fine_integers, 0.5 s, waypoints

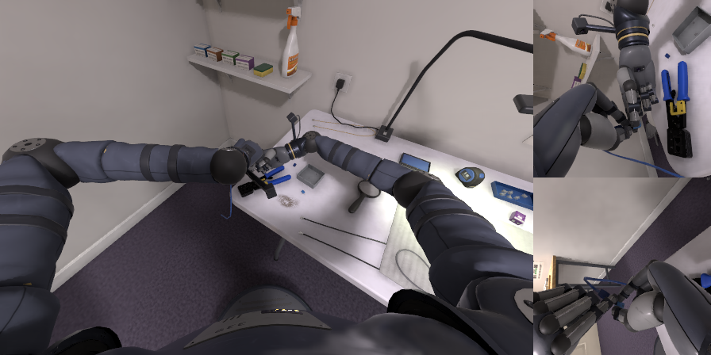R 516 6 877, -66 76 -1, 63 54 -56, 0, tips 15 36 124, 16 56 126, 7 45 65, -10 42 57, -22 41 53. L 515 15 894, 38 23 -89, -78 61 -17, 0, tips 15 -40 124, 16 -52 126, 6 -45 63, -10 -43 56, -22 -42 51. Base. Head -6 52. Camera 125 -7 1318, 62 -6 -78, -10 -100 0
51610,611,87655,-10493,-11888,-2076,0,1466,3558,12379,1602,5595,12556,671,4463,6532,-1050,4247,5738,-2184,4116,5253,51508,1550,89386,-12216,23840,485,0,1492,-3980,12402,1642,-5247,12575,644,-4508,6344,-981,-4261,5648,-2202,-4171,5145,0,0,0,-986,9015

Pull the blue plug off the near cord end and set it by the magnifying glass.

51615,638,87671,-10762,-11342,-2017,0,1623,4235,12176,1697,4937,12350,668,4463,6521,-1066,4265,5703,-2148,4116,5254,51494,1523,89368,-12216,23842,485,0,1692,-4780,12202,1742,-4347,12275,643,-4511,6337,-988,-4268,5620,-2094,-4150,5173,6,-1,1,-979,9016
